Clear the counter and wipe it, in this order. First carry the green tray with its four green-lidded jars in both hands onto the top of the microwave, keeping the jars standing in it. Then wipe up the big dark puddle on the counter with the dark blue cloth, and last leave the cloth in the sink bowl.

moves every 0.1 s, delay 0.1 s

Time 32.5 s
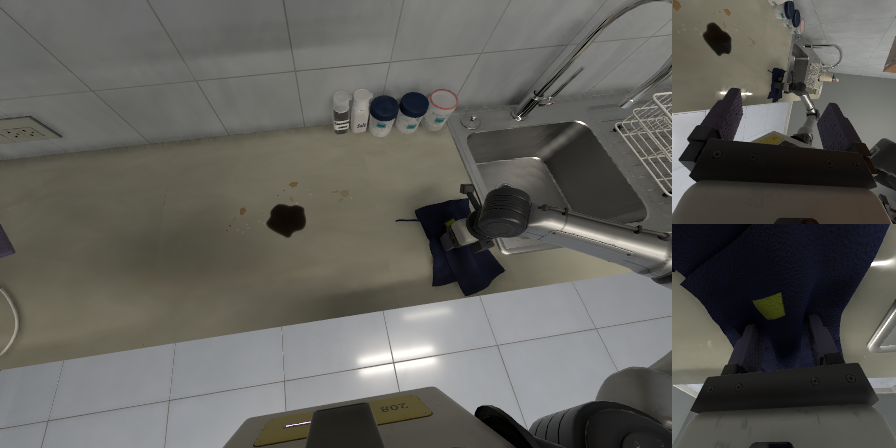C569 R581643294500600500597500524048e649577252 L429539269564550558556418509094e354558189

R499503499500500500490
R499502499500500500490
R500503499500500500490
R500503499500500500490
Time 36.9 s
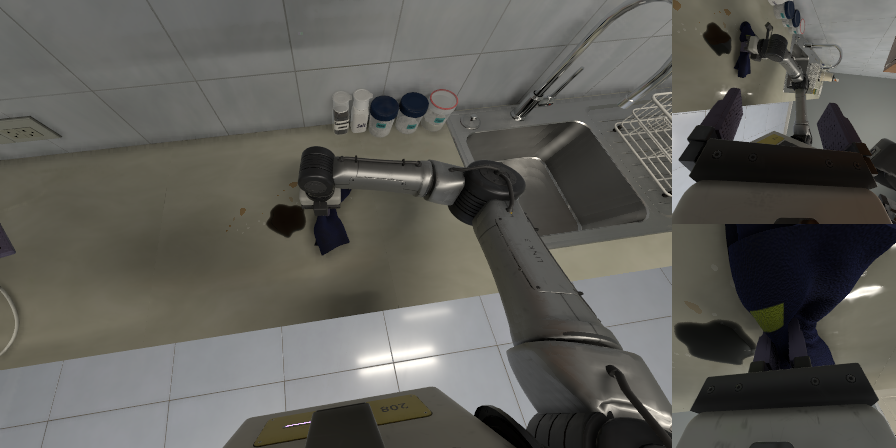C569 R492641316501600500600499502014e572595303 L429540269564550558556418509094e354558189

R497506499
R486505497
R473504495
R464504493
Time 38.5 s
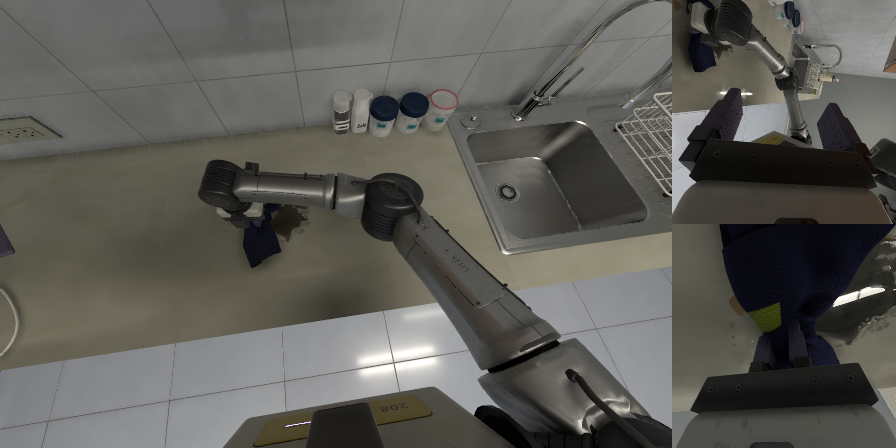C569 R444641305500600500600500502013e526595295 L429539269563551558557418509094e354559189

R526504492
R539504500
R542503505
R541503506
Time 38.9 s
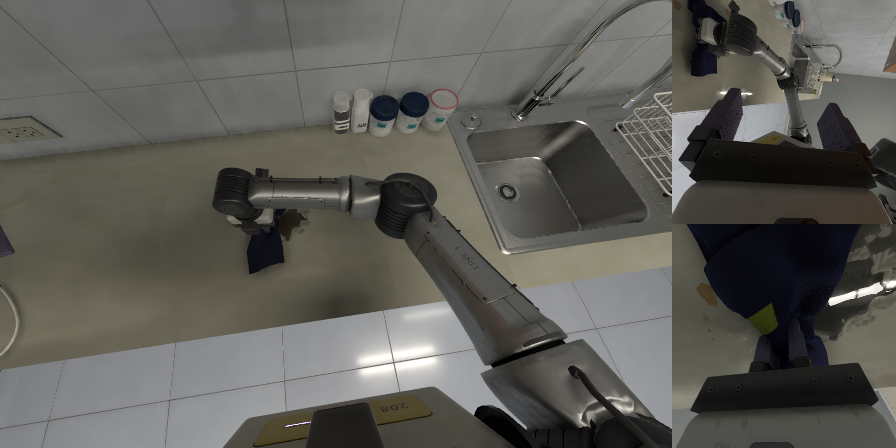C569 R458641305500600500600500502013e538598299 L429539269564550558556418509094e354558189

R540503506
R541503506
R542504506
R542504506
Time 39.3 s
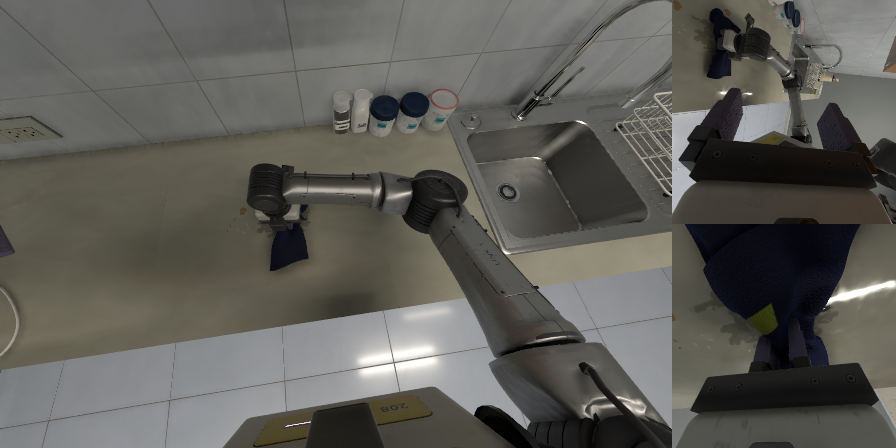C569 R473641307499600500600501502013e553600301 L429539269564550558556418509094e354558189

R541503505
R542504505
R542504505
R542504506
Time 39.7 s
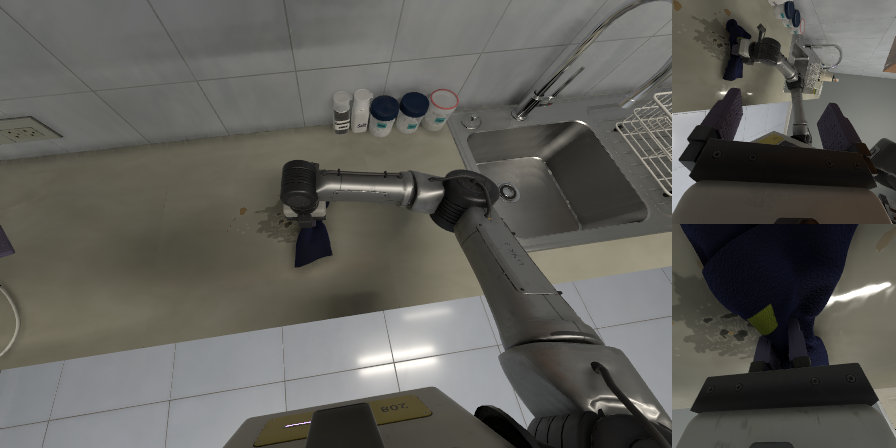C569 R489641309499600500600501502013e568600302 L429539269564550558556418509094e354558189

R542504505
R542504505
R541504505
R540504505
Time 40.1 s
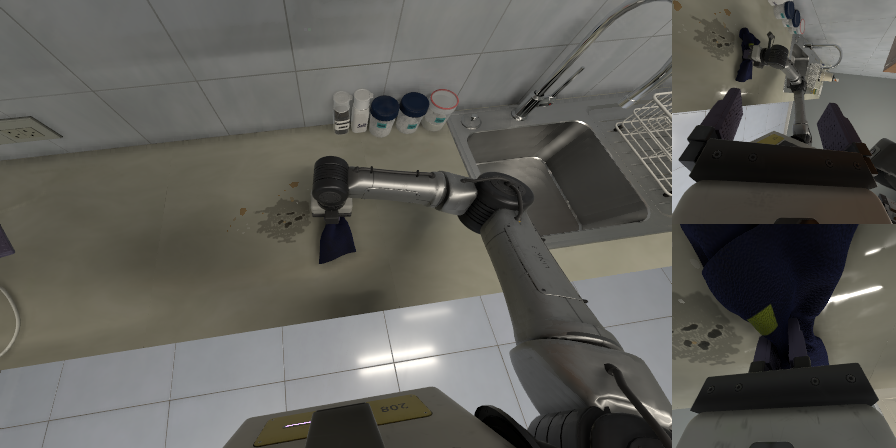C569 R504641312499600500600501502013e583600300 L429539269564550558556418509094e354558189

R536504504
R524504502
R512504500
hold
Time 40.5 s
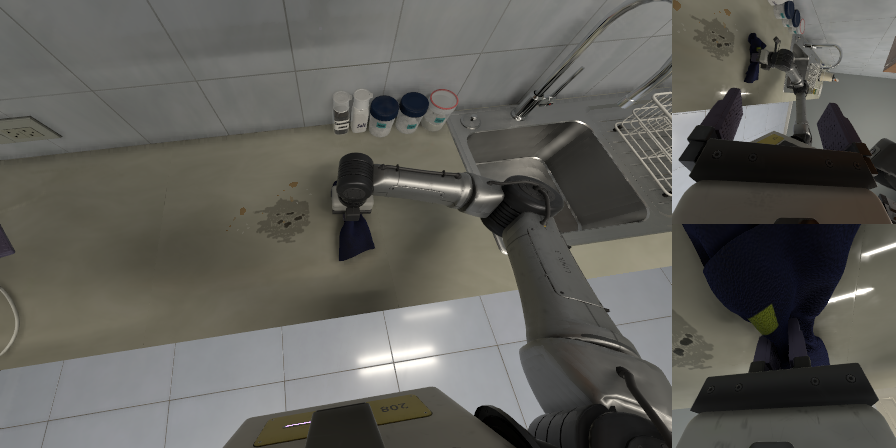C569 R511641313500600500600500502013e591599297 L429539269563550558556418509094e354558189

hold
hold
R500504499
R489504500
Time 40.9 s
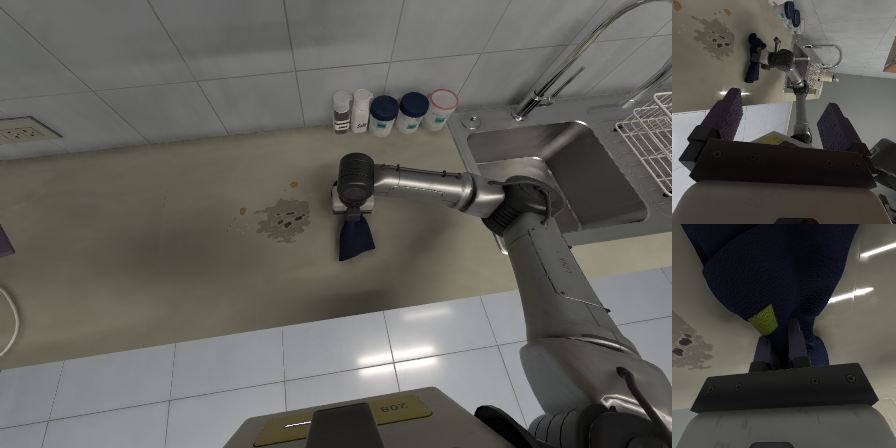C569 R510641313500600500600500502013e591599298 L429539269564550558556418509094e354558189

R476504502
R465504502
R461504502
R462503502
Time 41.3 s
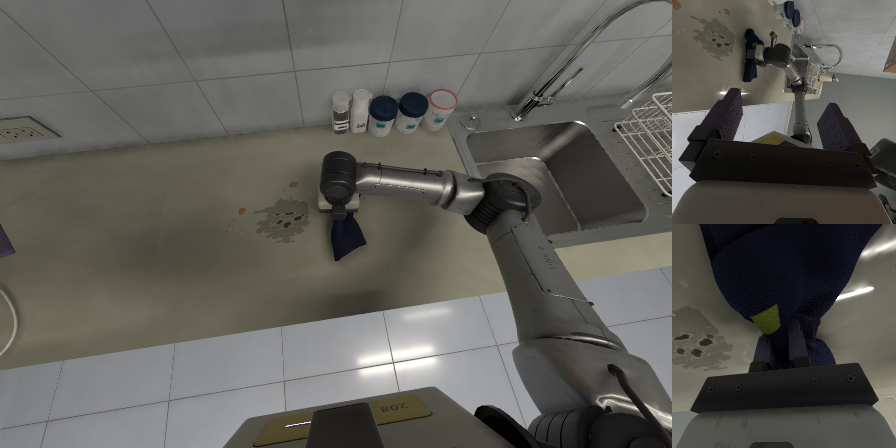C569 R499642314501600500600499502014e579600300 L429539269563550558556418509094e354559189

R463503502
R463504502
R462504500
R463504498
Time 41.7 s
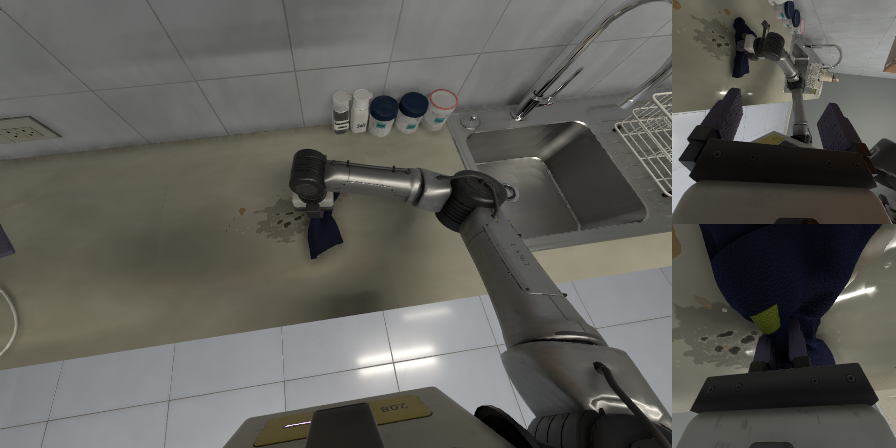C569 R482642315501600500600499502013e564601302 L429539269563550559556418509094e354559189

R463504495
R463504494
R462504493
R463504494
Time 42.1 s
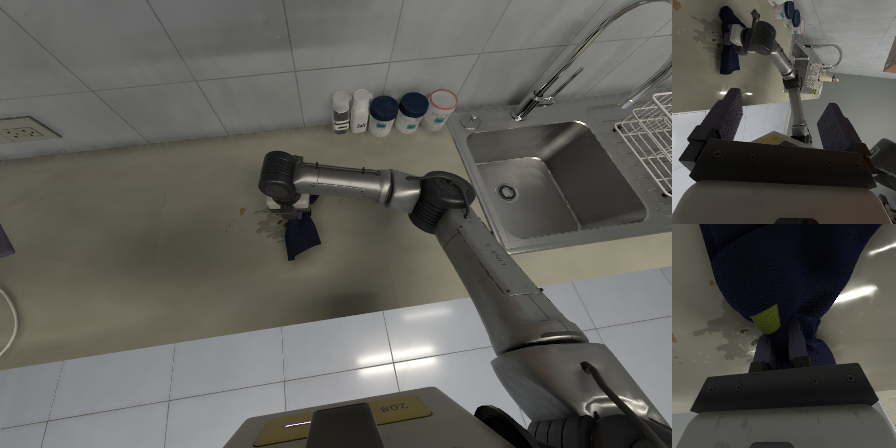C569 R469642314501600500600499502013e549600301 L429539269564550558556418509094e354559189

R463504493
R463504493
R466504490
R480503484
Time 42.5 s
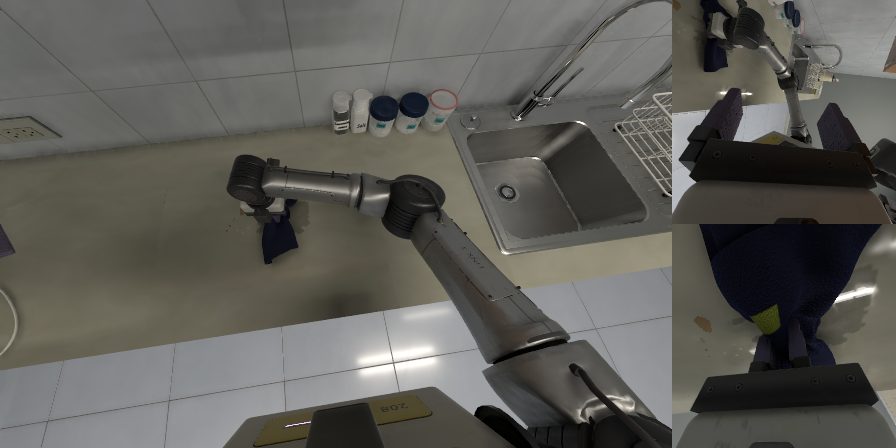C569 R455642311501600500600499502013e535599297 L429539269563550558556418509094e354559189

R498504480
R518504486
R532504496
R540504503
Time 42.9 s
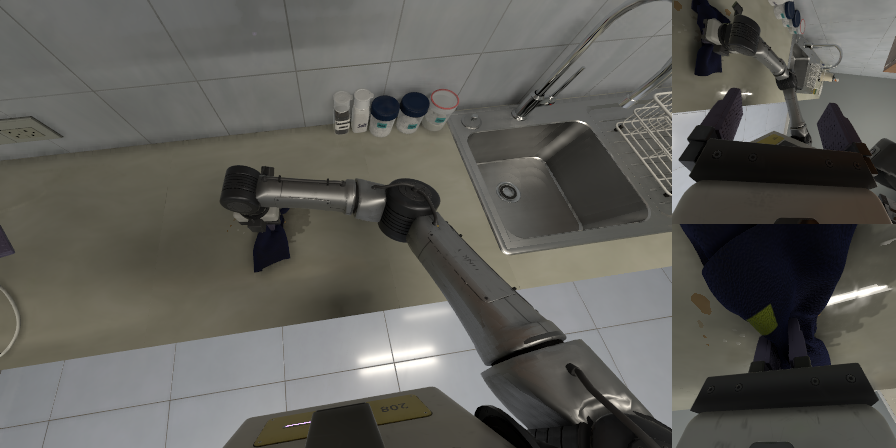C569 R459641306499600500600501502013e540602298 L429539269563551558557418509094e354558189

R541504505
R540505505
R540505505
R540504505
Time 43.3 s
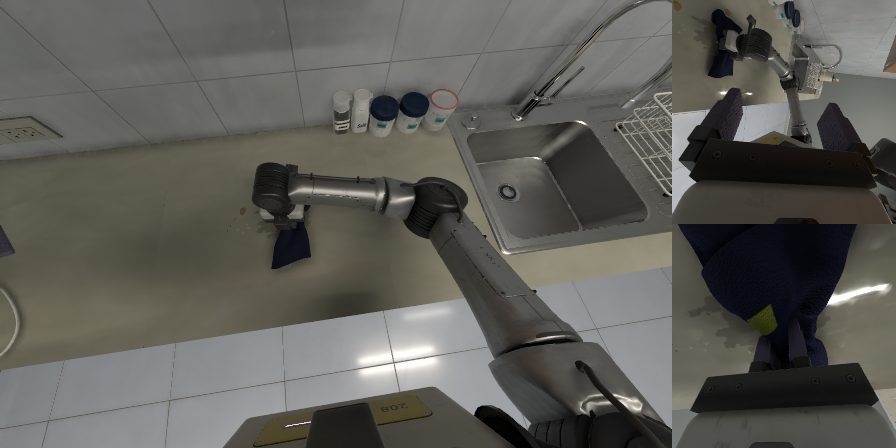C569 R475642308499600500600501502013e555604300 L429539269563550558557418509094e354558189

R541504505
R541505505
R541504505
R540504505
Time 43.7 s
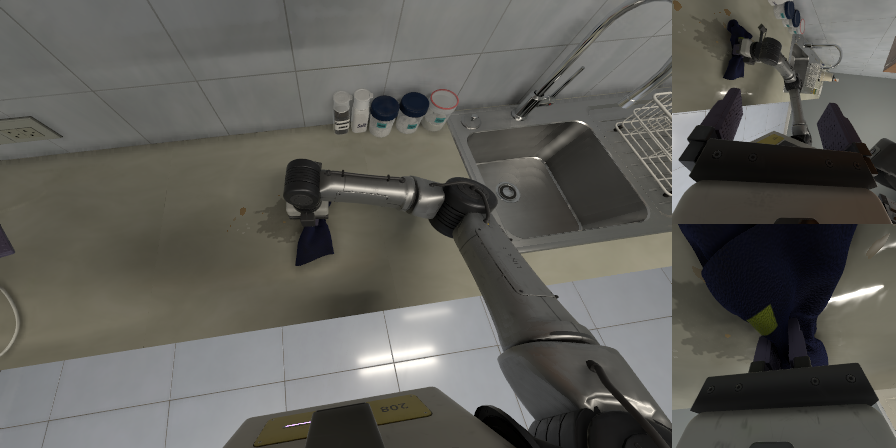C569 R488641310499600500600501502013e569604300 L429539269564550558557418509094e354558189

R540504505
R541504504
R541504504
R540504504
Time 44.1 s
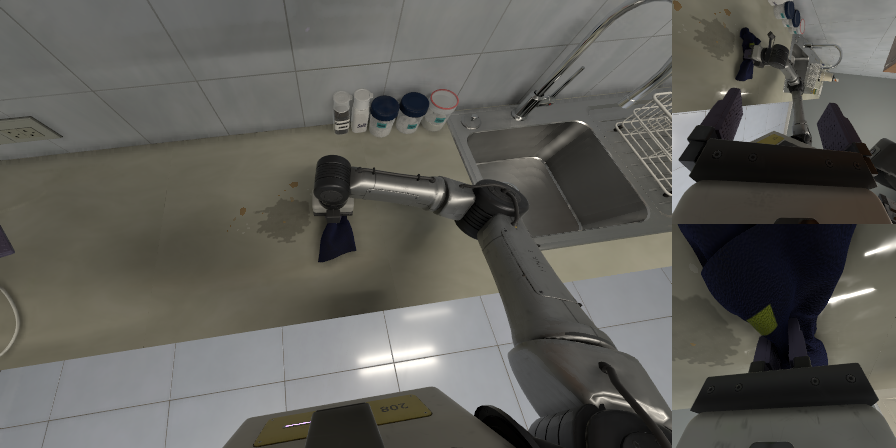C569 R505642312499600500600501502013e584604298 L429539269564550558556418509094e354558189

R535504504
R523504502
R511504500
hold
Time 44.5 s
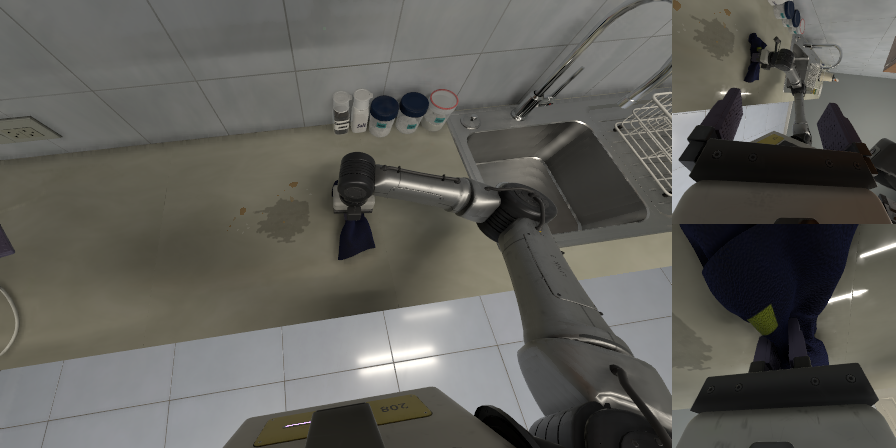C569 R512642313500600500600500502013e591603296 L429539269564550558556418509094e354558189

hold
hold
R511490501
R522478502
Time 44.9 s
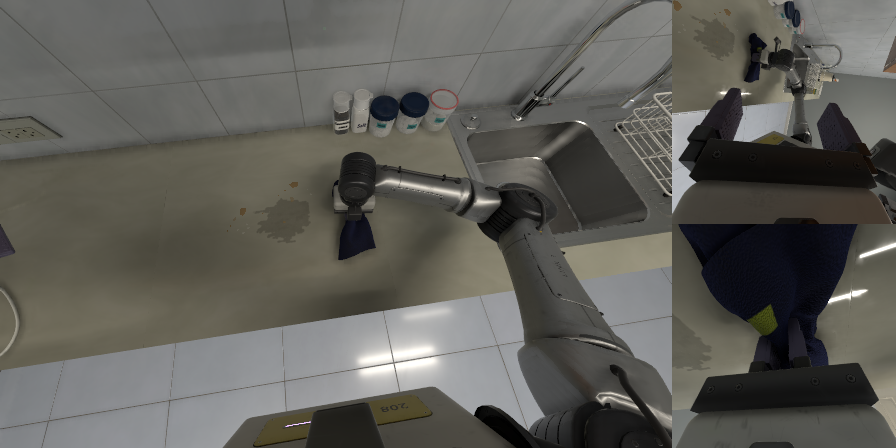C569 R513640313500600500600500502013e592603296 L429539269563551558557418509094e354558189

R532466504
R536460504
R537456505500504500500e535463497
R538458506501509501500e538462493
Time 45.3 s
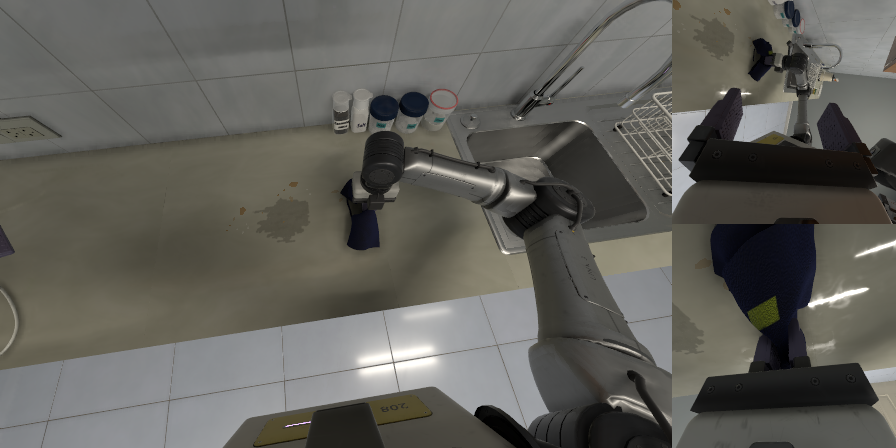C569 R526625315500600500600500500013e604593295 L429539269564550558556418509094e354558189

R542462507502513502500e538469487
R546468506502514502500
R549474506503514502500
R552479507503515502500
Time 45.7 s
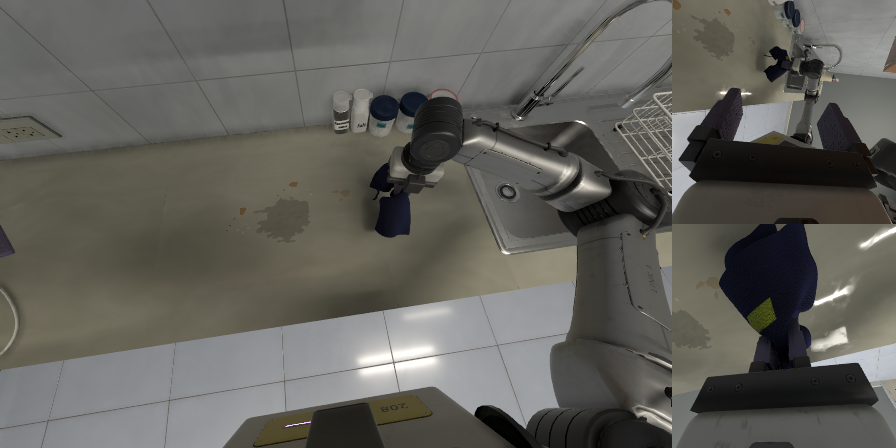C569 R545611318497600504598504482013e621582287 L429539269564550558556418509094e354558189

R554486508503515502500
R556492508502515502500
R556497508502514502500
R556499508503514502500
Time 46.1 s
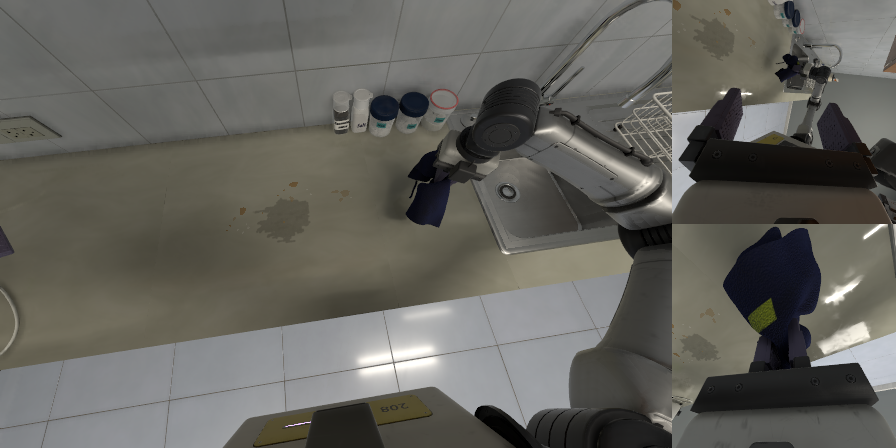C569 R570607321495600509592508461013e636578273 L429539269564550558556418509094e354558189

R556500508503515501500
R557499508503515501500
R557499508503515502500
R557499508503515502500
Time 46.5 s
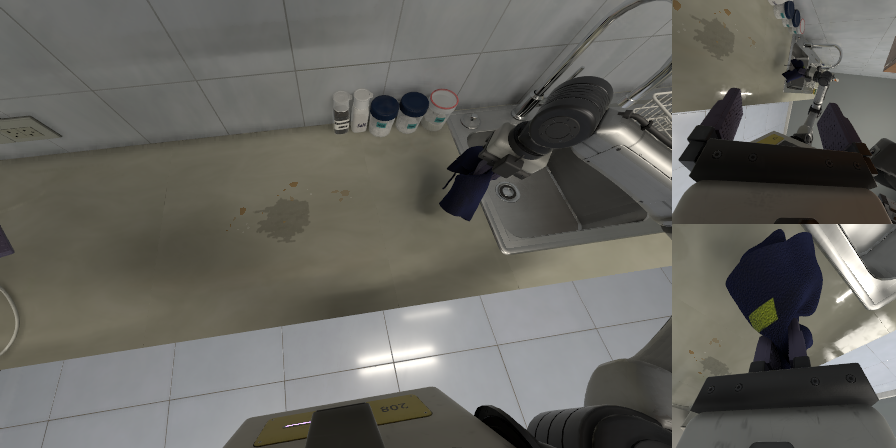C569 R593607324495599514581512443013e646574257 L429539269564550558556418509094e354558189

R556500508503515502500
R556500508503514502500
R557499508503514502500
R557499508503515502500
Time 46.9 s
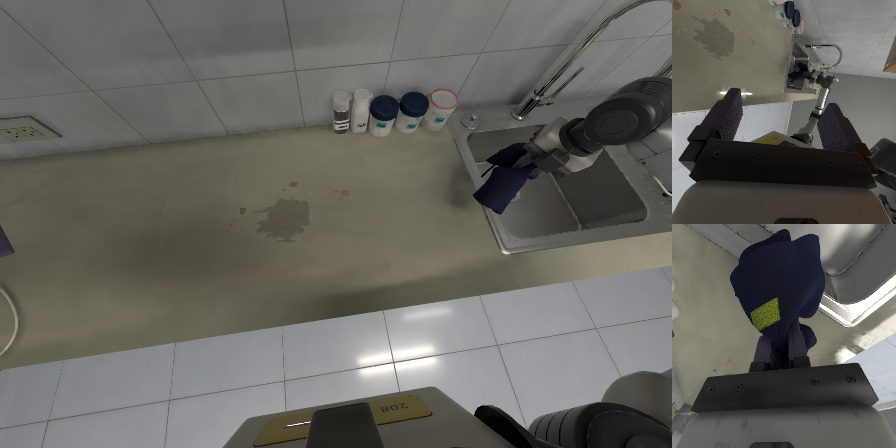C569 R617607328495598518568517429013e652570246 L429539269564550558556418509094e354558189

R557499508503515502500
R556500508503515502500
R556501508503514502500
R556503508503512501500
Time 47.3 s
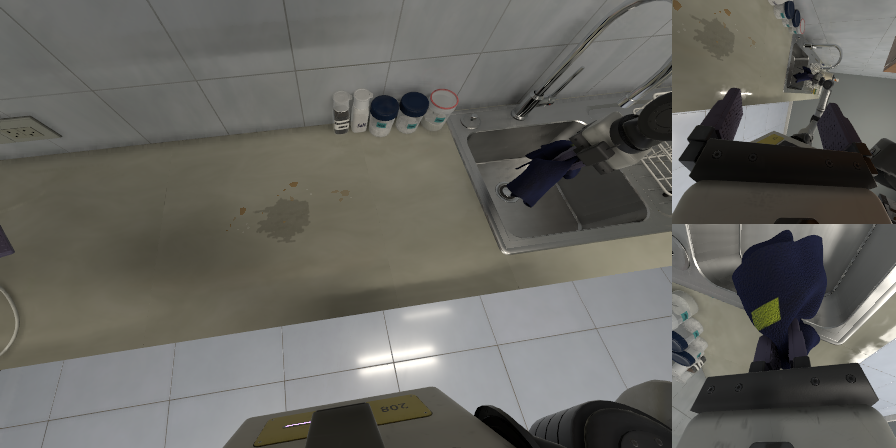C569 R637607330496597523554521419013e654567240 L429539269564550558556418509094e354558189

R554511508
R551520509501503500500
R541532509
R531543509
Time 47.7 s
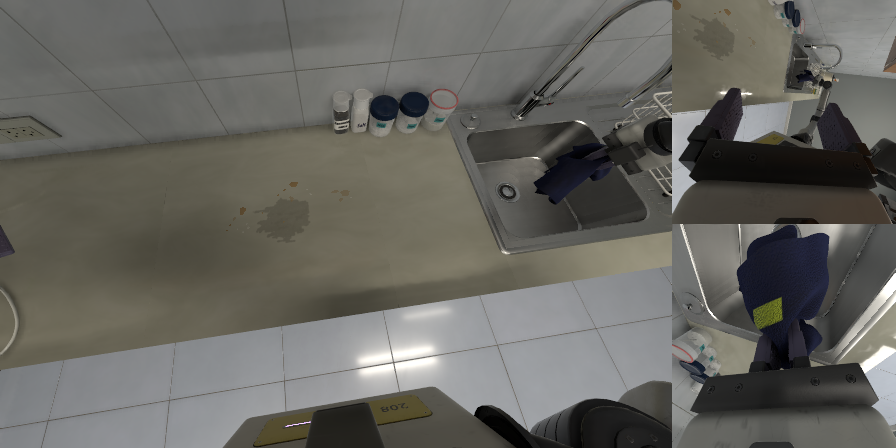C569 R659616334496597524549523416013e653569241 L429539269564550558556418509094e354558189

R519552508
R509555507
R502558506
R499558506e492518515
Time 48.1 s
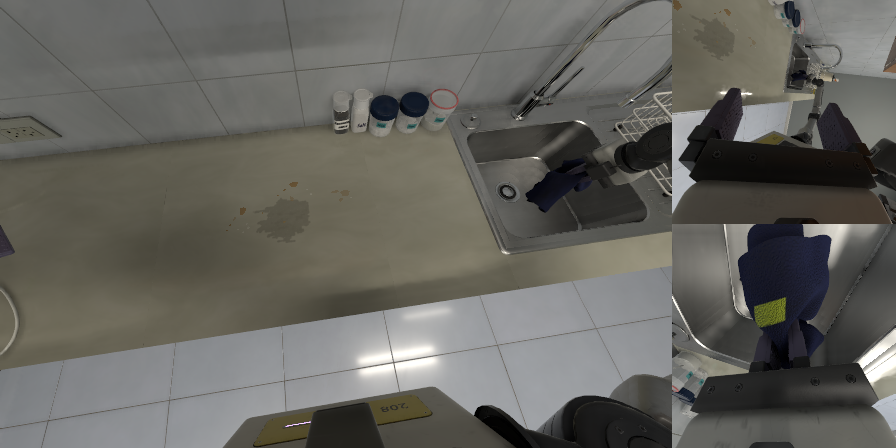C569 R663639337497597524549523416013e651576246 L429539269564550558556418509094e354559189

R498558506e490520517
R498556507e488523519
R498557506
R498553506
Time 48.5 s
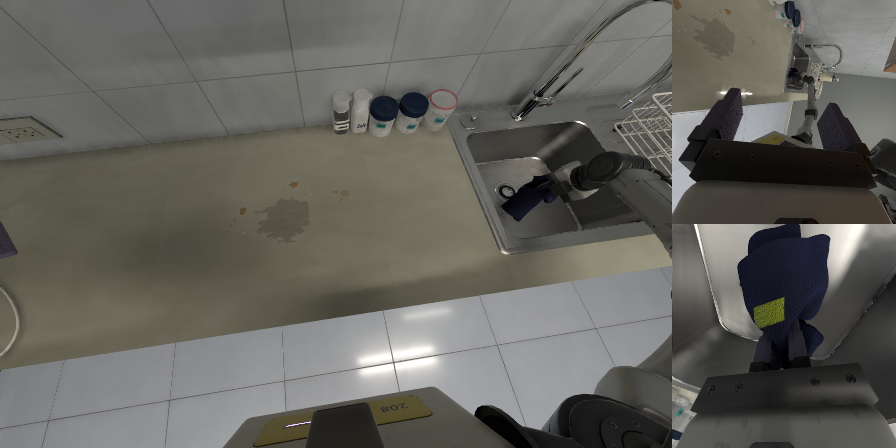C569 R663659339497597524549523416013e646585254 L429540269564551558557418509094e354558189

R498546504
R498535503
R499519502
R500507501
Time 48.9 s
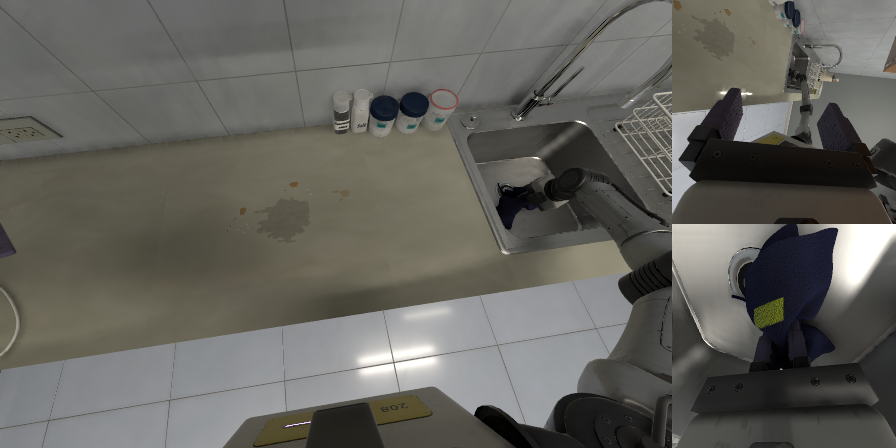C569 R663674340497597525549523416013e641594259 L429540269563551558557418509094e354558189

hold
hold
hold
hold
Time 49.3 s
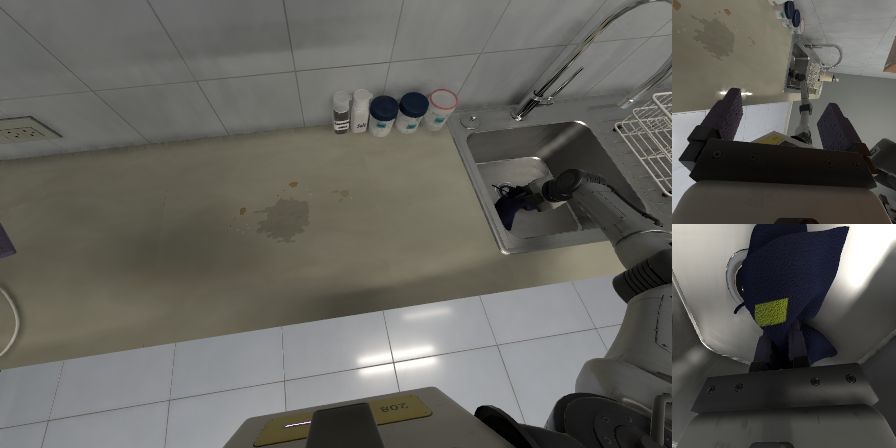C569 R663674340497597524549523416013e641594259 L429540269564550558556418509094e354558189

R500500500500501500500
R500500500
R499500500
hold
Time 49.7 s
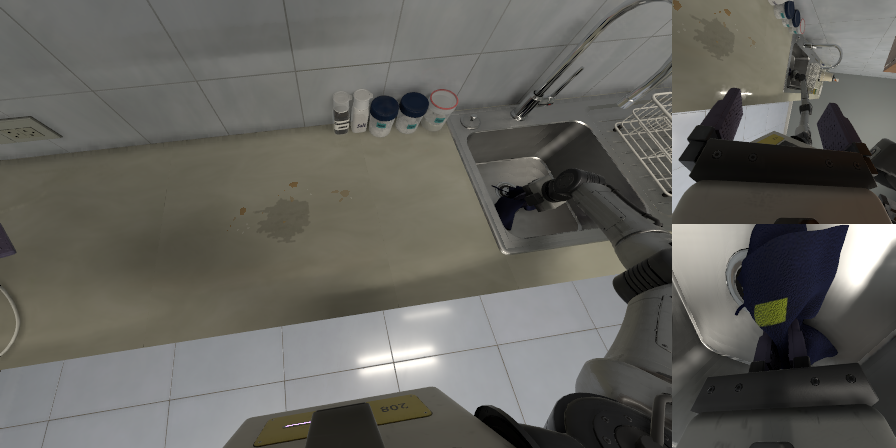C569 R662674340497597524548523416013e641594259 L429540269564550558556418509094e354558189

hold
hold
hold
hold
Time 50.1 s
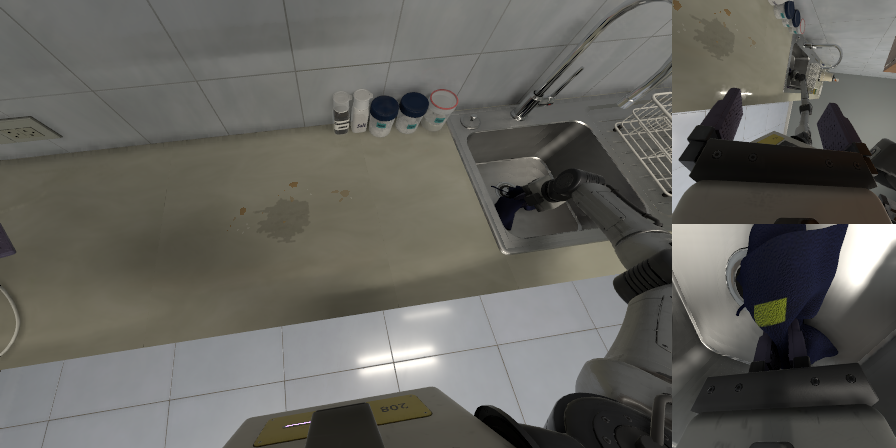C569 R662674340497597524548523416013e641594259 L429540269564550558556418509094e354558189

hold
R500500500500500500539
hold
hold
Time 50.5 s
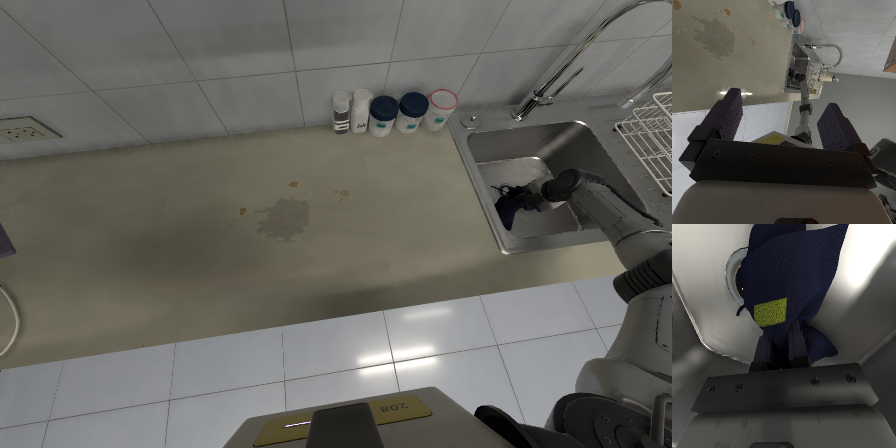C569 R662674340497597524549523416013e641594259 L429540269564550558556418509094e354558189

hold
hold
hold
hold
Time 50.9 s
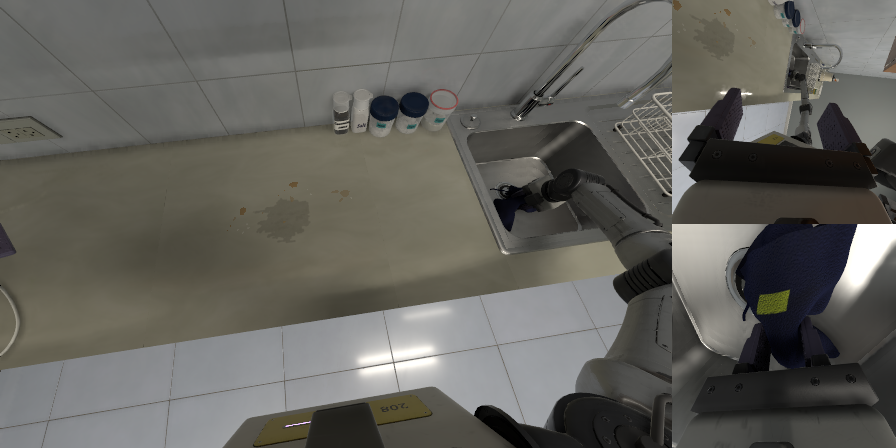C569 R662674340497597524549523416051e641594259 L429540269564550558556418509094e354558189

hold
R500495499500500500515
R501483497
R502469494500500500531
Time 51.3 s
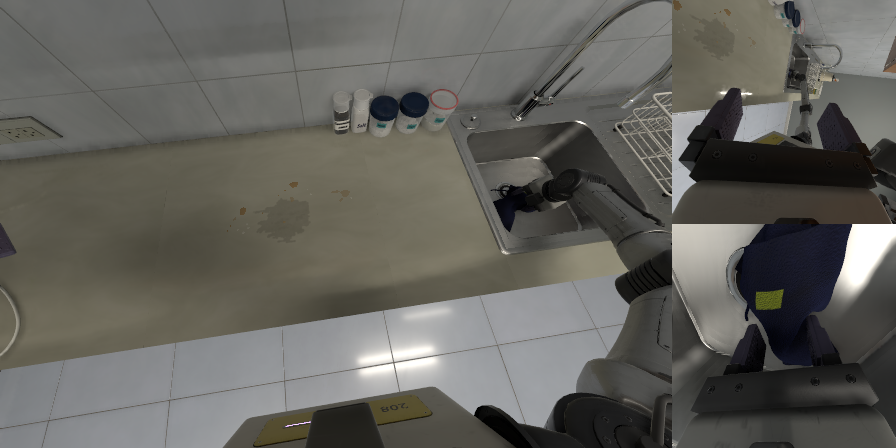C569 R662672340497597524548523416052e642592258 L429540269563551558557418509094e354558189

R503458492
R502452491500500500539
R500450490
R498449489
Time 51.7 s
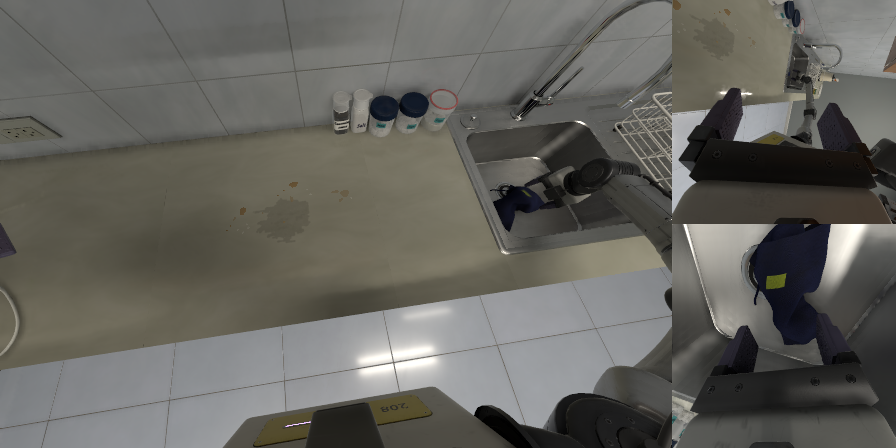C569 R663653336497597525548523416082e649581249 L429540269564550558556418509094e354558189

R496449487
R492450485
R488451483
R484455481
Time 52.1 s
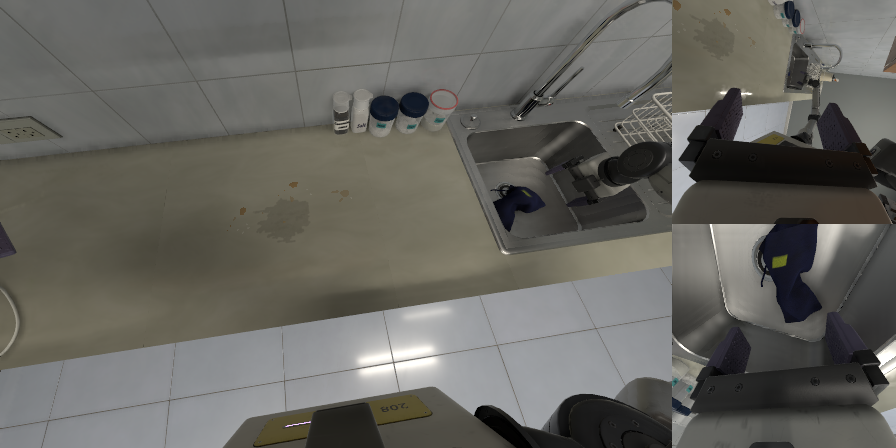C569 R660633330498597525549523416094e654570239 L429540269564550558556418509094e354558189

R482460481
R485472485
R492486492
R497496498
